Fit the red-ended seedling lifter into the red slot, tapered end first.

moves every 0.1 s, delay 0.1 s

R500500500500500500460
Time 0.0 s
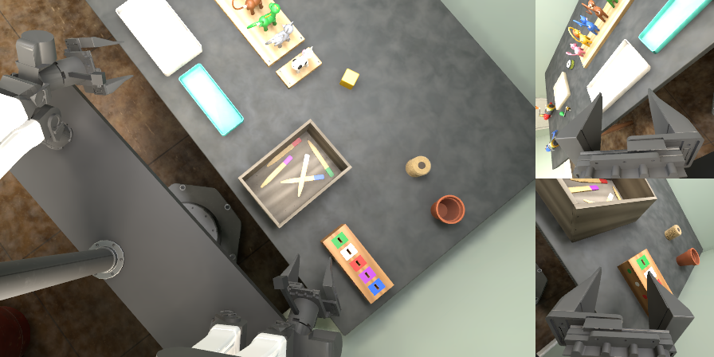C583 R526735230540559570582443501075 L419735348554570546508550414075

R500492508498492498460
R499479521494481494460
R498470530491472491460
R495469534490468490469
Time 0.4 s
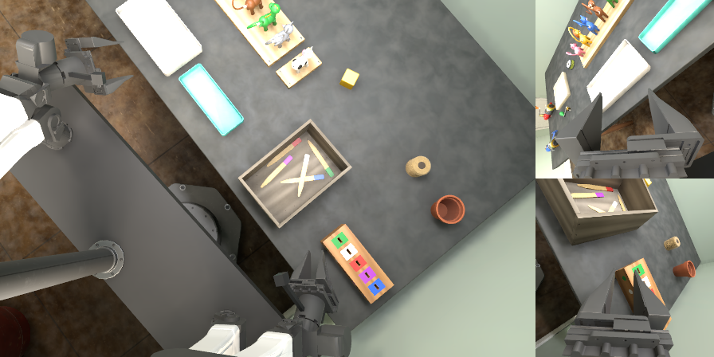C583 R526732233535560572580441510030 L419735348554570546508550414075

R491474536491466490500
R488478536492466490500
R485483536493466489500
R482488536493466489500
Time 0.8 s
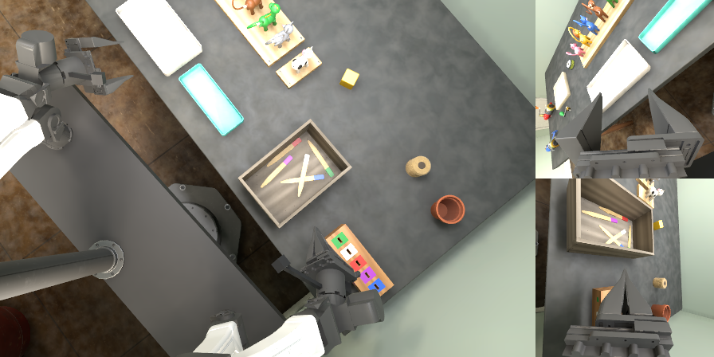C583 R523721248509565575555434551000 L419735348554570546508550414075

R478493536494466489500
R475497535494466489500
R472501534495466489500
R469504534496465488500
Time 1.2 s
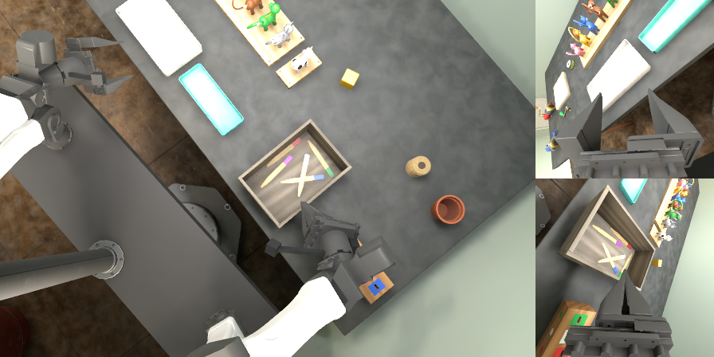C583 R515718262488571570518432572000 L419735348554570546508550414075

R467506533497465489500
R465508531497465489500
R462510529498465489500
R459511527498465489500
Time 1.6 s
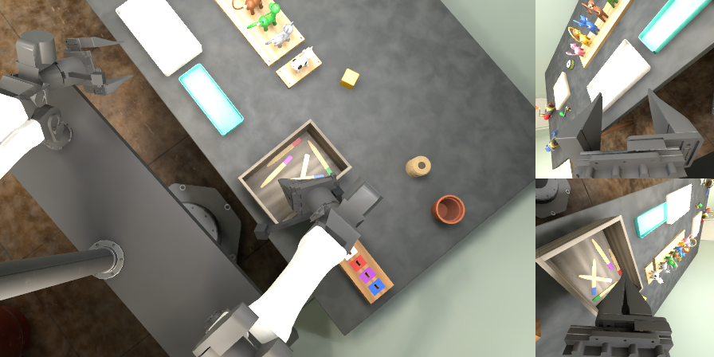C583 R503720276470575558475435571000 L419735348554570546508550414075

R467510519499473492500
R481506508499485495500
R493503500
R497502498498498500500
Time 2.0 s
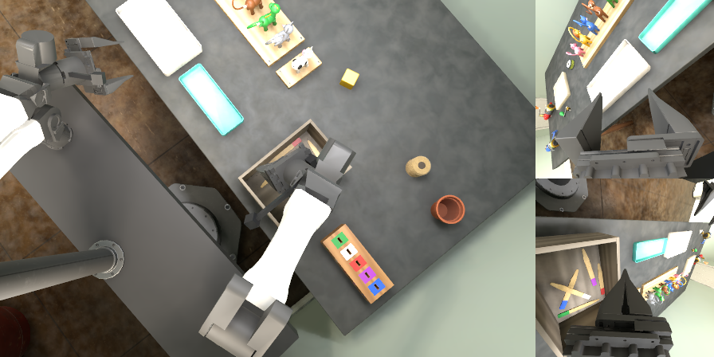C583 R492723282462578549449438560000 L419735348554570546508550414075

R499502497
R500501498
hold
R504510500502499498500
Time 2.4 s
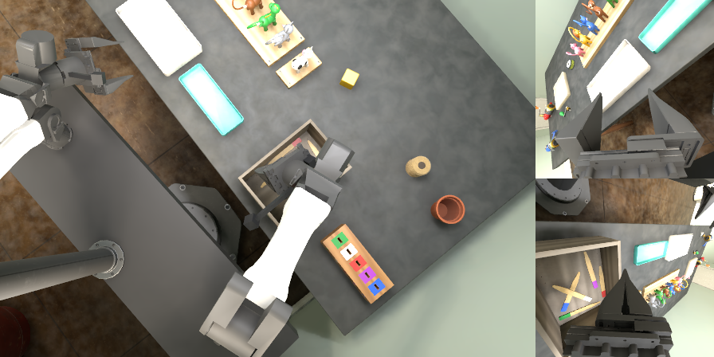C583 R492723282461579548449438560000 L419735348554570546508550414075

R509526500505497495500
R510538501507496494500
R506542502505496496500
R502540502503497498500
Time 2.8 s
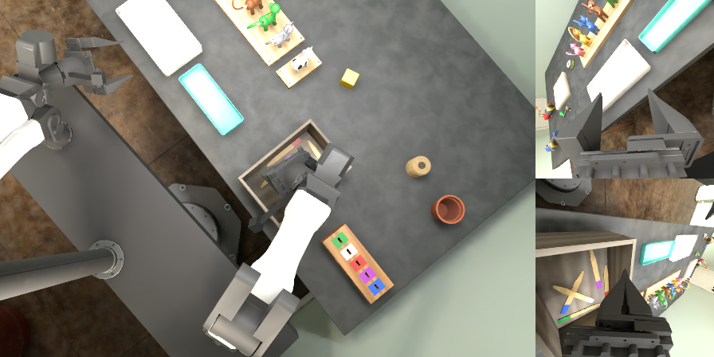C583 R495733282464578551444438554000 L419735348554570546508550414075

R499537502
R498531502
R498526503500499500500
R497520503499500499500
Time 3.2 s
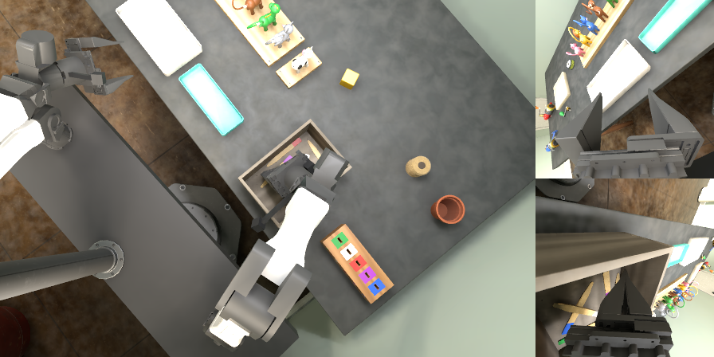C583 R495746283464577552442438552000 L419735348554570546508550414075

R497516503
R498511502
R499506501499500500500
hold
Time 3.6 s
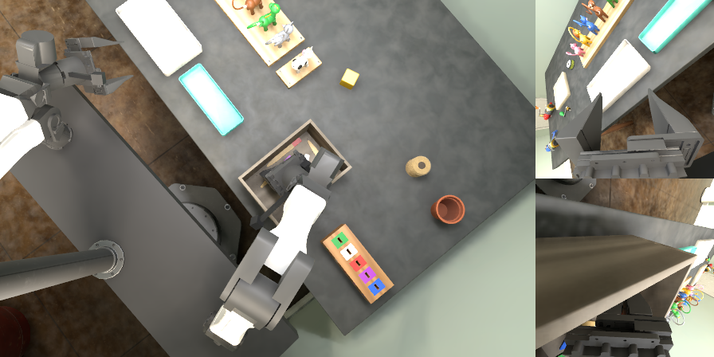C583 R494751284464578551441438553000 L419735348554570546508550414075

hold
hold
R499503501
R497505503499500499500
R497506504
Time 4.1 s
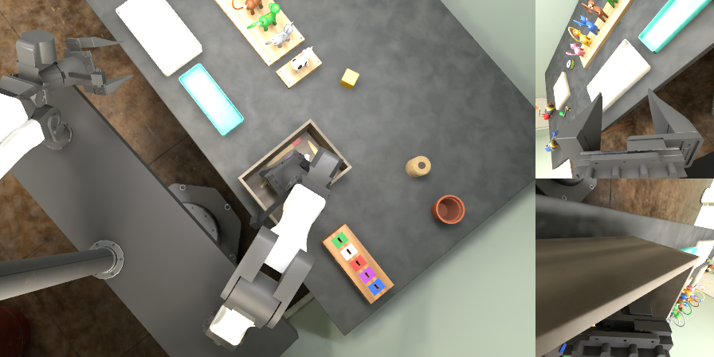C583 R493752284464578551441439553000 L419735348554570546508550414075

R497506505499500499500
hold
hold
hold
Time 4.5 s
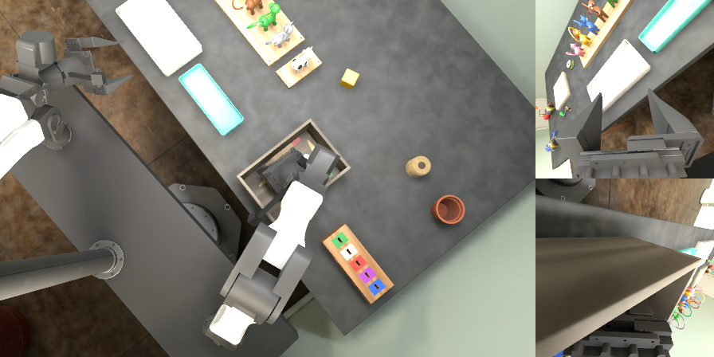C583 R492752286463578550441438553000 L419735348554570546508550414075

R502503500
R502501501498501498500
R504501505497502497500
R506501510496504496500
R508502512495503495500
R511502511495502494500
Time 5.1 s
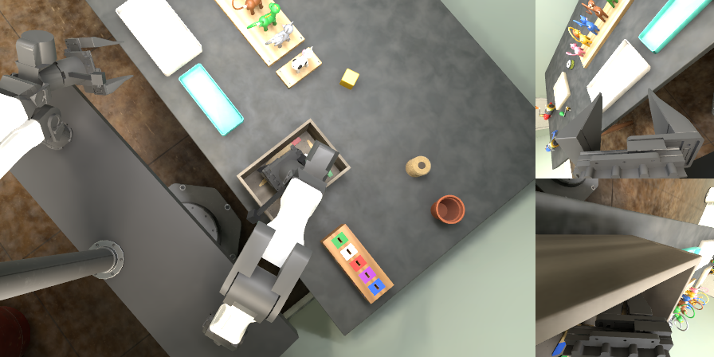C583 R492752287466580549441441555000 L419735348554570546508550414075

R513502510496502494500
R514502511496502494500
R514502511496502494500
R515502511496501494500
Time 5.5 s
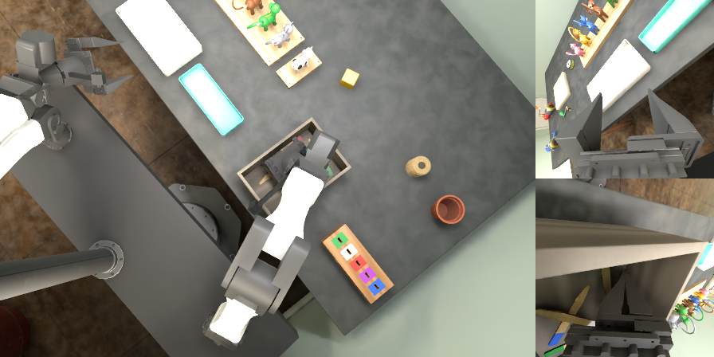C583 R495752291470585544439448560000 L419735348554570546508550414075

R511502508497501495500
hold
hold
R504502502
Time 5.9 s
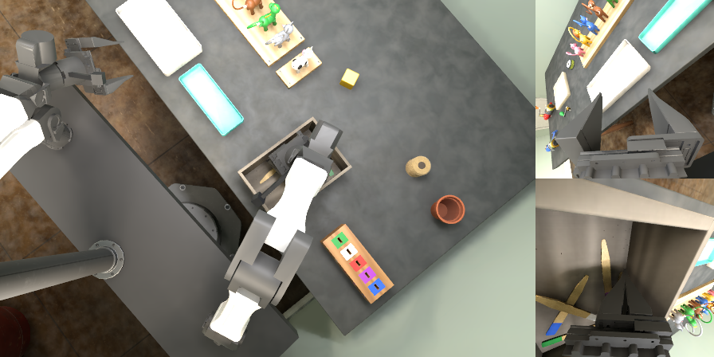C583 R498752293474587541438452562000 L419735348554570546508550414075

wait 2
R506501505501502499500
R509501508502503500500
R510500510
R511500508
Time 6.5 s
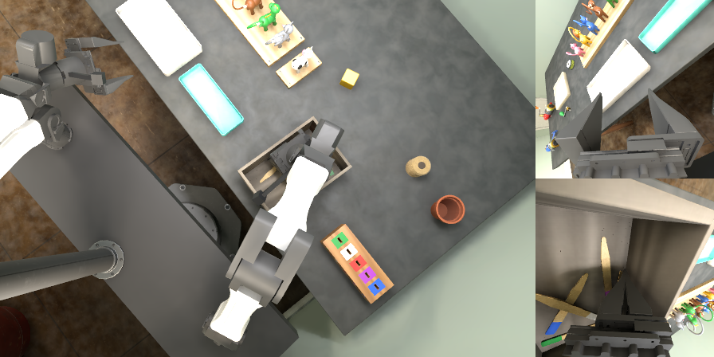C583 R499752294474587541439452563000 L419735348554570546508550414075

R514501503498501495500
R515501497494501492500
R515502493491502490500
R513502491490502489500
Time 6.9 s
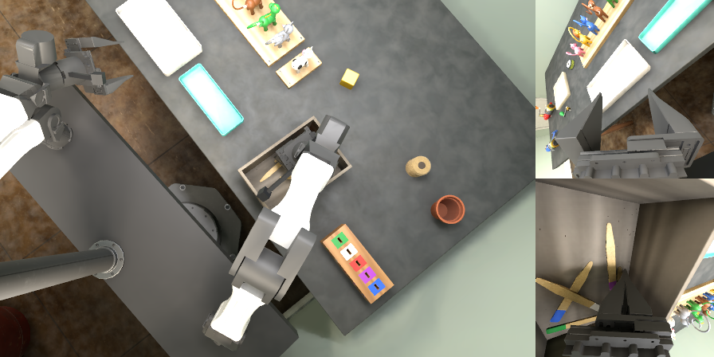C583 R504752295480590539438458566000 L419735348554570546508550414075

R511502491490502489500
R511502491490501489500
R512502490489502489500
R512502491489502489500
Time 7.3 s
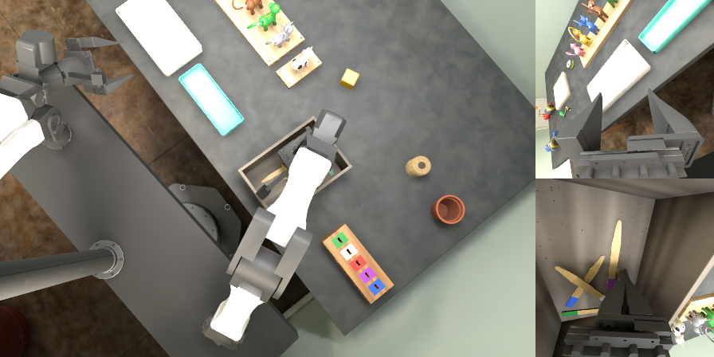C583 R508752292492596529435474571000 L419735348554570546508550414075

R511503492489502489500
R511503492490502489500
R508502493493502492500
R506502495
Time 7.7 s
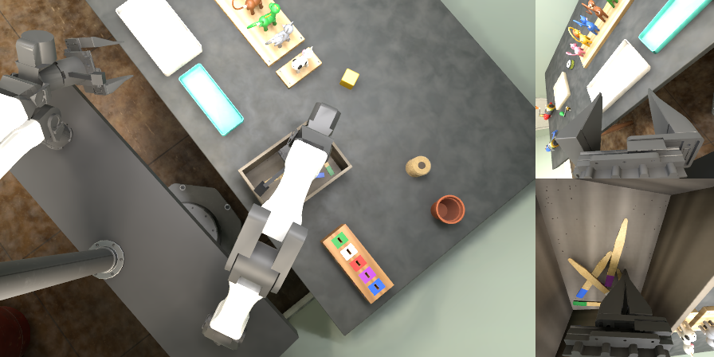C583 R511752291505598518434489575000 L419735348554570546508550414075

hold
R503503497498500498500
hold
hold
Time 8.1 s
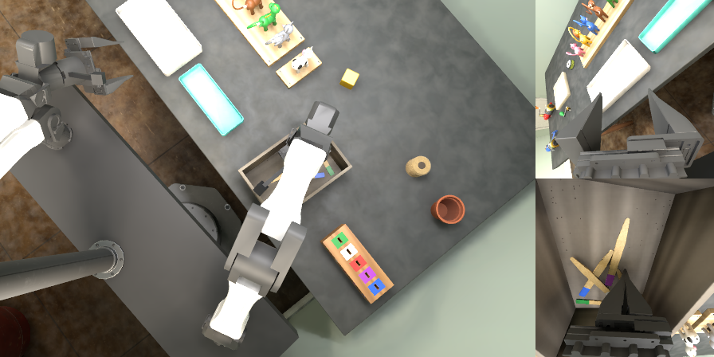C583 R511752290506598517434491575000 L419735348554570546508550414075

R502497497499500499500
R502492498501499499500
R504487502506498499500
R507485508512496498523
R510484514517492497500
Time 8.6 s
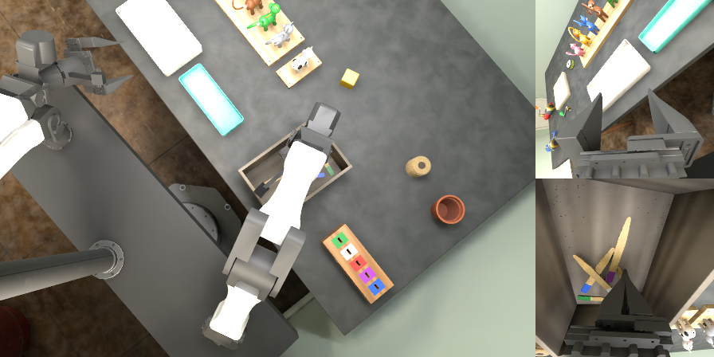C583 R512749290506598521433488574000 L419735348554570546508550414075

R511484517519488496500
R510484518517483495500
R508486517514479494500
R508490516512480491500
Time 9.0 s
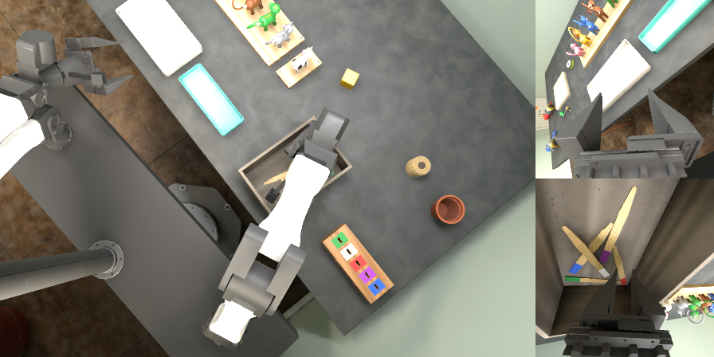C583 R515744296506591541424478561023 L419735348554570546508550414075

R507495513512483488500
R506502508514489484500
R505508504516494482500
R504511501517498480500
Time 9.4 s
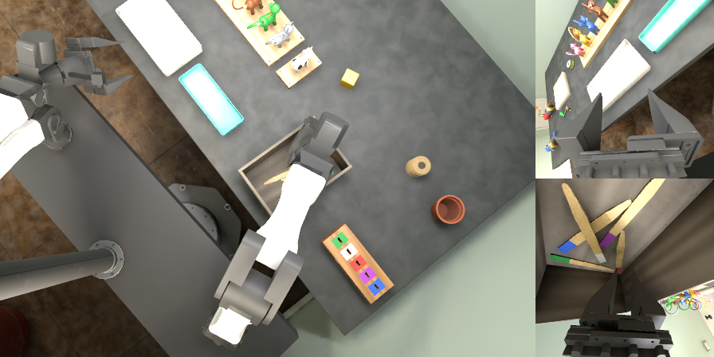C583 R518742300508582556410482539023 L419735348554570546508550414075

R504511500517499481500
R503506500512500486500
R501501500
hold
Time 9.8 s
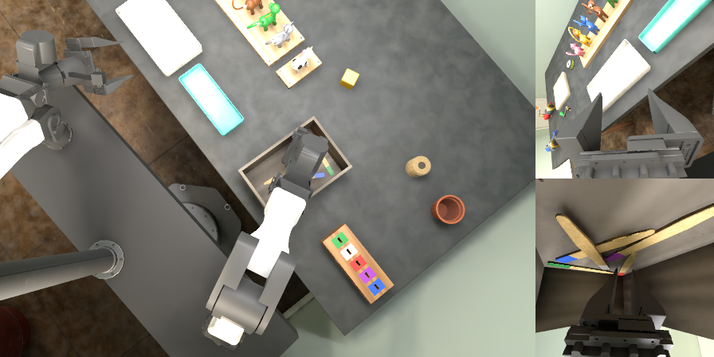C583 R519747301524565572407496536023 L419735348554570546508550414075

hold
R501499501501501497500
R501500501502503496500
R502504501
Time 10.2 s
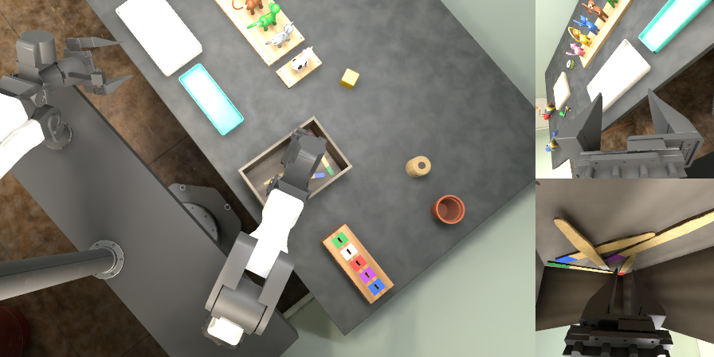C583 R519747300526564572407497536023 L419735348554570546508550414075

R501507501
R500507501
R499507497499501500500
hold
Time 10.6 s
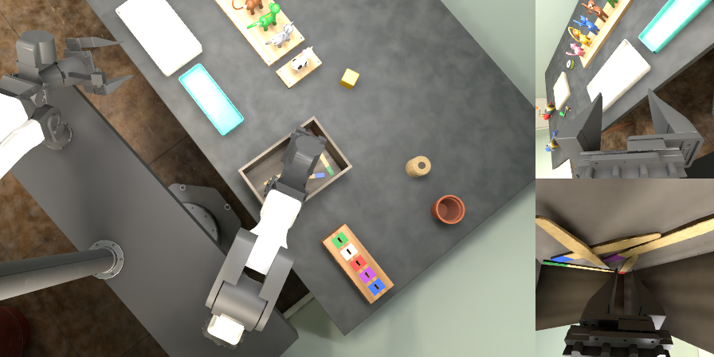C583 R520747302529560574407499538023 L419735348554570546508550414075

hold
R497508495497500502497
hold
R497507494496500502497
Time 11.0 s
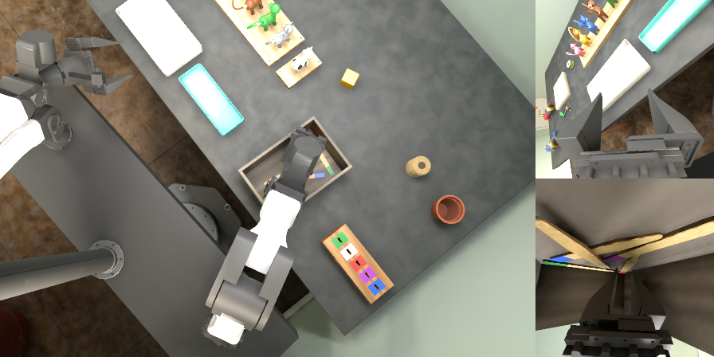C583 R520747302530560574407499538023 L419735348554570546508550414075

R497507494496500502497
hold
R497508494497500501497
hold
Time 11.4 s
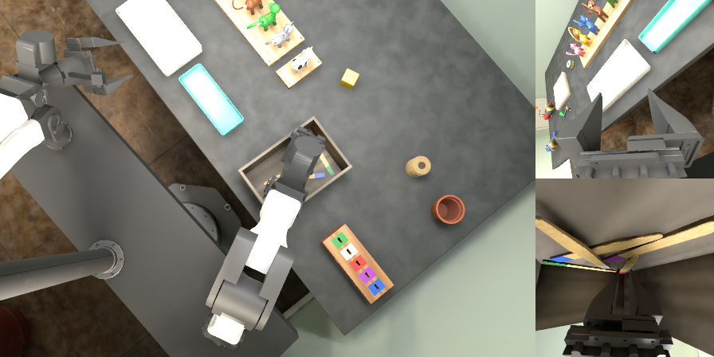C583 R520747302530560574407499538014 L419735348554570546508550414075

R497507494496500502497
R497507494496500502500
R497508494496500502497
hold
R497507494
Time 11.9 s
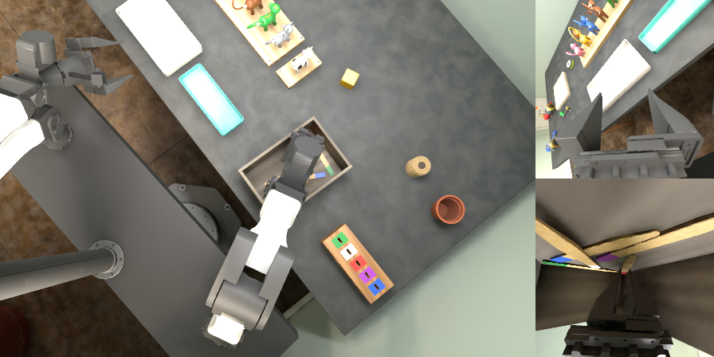C583 R520747302530560574407499538011 L419735348554570546508550414075

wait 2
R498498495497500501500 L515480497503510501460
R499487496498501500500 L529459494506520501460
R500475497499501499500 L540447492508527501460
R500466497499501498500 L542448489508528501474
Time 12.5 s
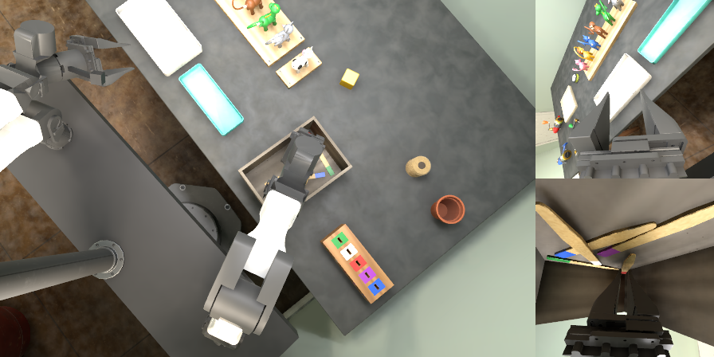C583 R520744301530561573408500538011 L425725347561569540493555417039

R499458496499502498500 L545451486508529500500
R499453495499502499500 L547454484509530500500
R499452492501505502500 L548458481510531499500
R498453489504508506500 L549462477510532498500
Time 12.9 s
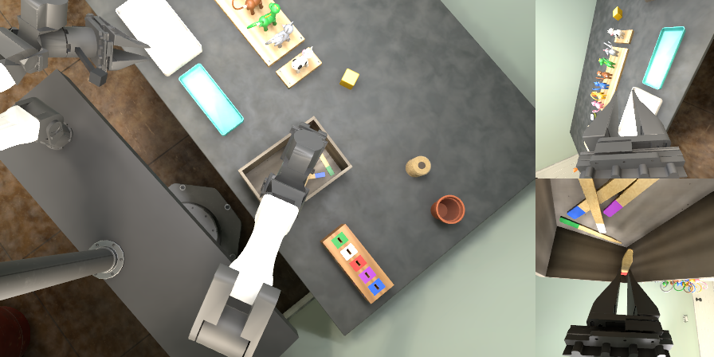C583 R520728300533561572409501540011 L442707341572566522463563432024

R496457486508512511500 L550467472510533497500
R496462484511516515500 L552471467511534496500
R496468482514520519500 L551477463511534495500
R495474480516522522500 L551483459511534494500
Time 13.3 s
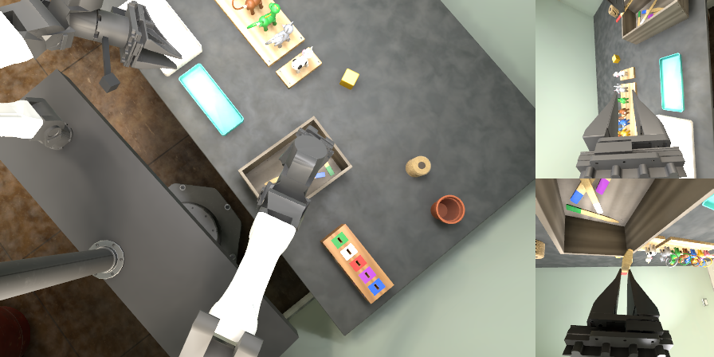C583 R519713295536558573418483554011 L461695331579561497442572462024

R494478479517523524500 L549488456511534493500
R494479478518523525500 L548491452511534491500
R495479478518523525500 L545496448511533489500
R495481480517521523500 L541501444510532488500
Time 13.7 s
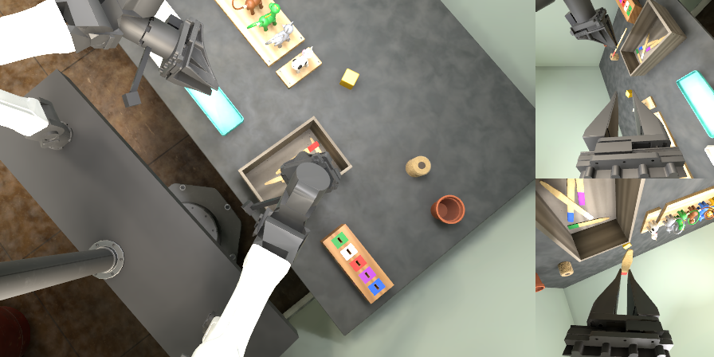C583 R517705288540555574443452567011 L476691317577558474438579495024

R497487487512515515500 L537505442509532488500
R498495494 L533508441508531488500
R499499498 L529511440507530488500
L526512442506528488500
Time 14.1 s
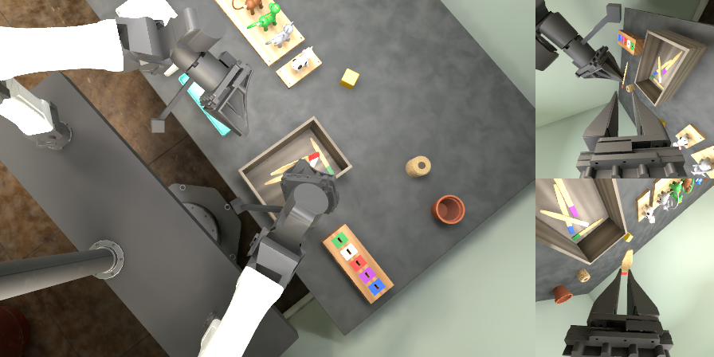C583 R516700283544552574468432566011 L492693293567553447457585530024

L517508460504519491500
L509503481
L505499495
hold
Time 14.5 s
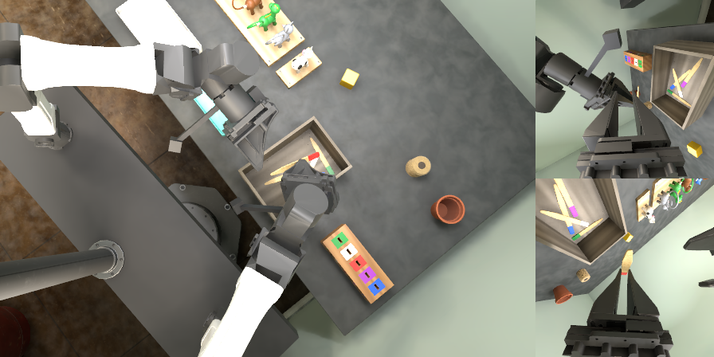C583 R516700283544552574468432566011 L497697280558550437471586542024

L503499500
L507505500500502498500
L512512499501503499500
L515518499501504500500
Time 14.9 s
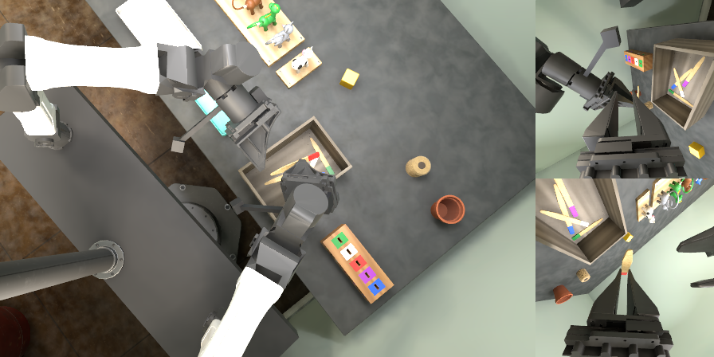C583 R516700283544552574468432566011 L498698280558550436472586542024

L516519500501504500500
L514518497
L513516494500502501500
L512514491
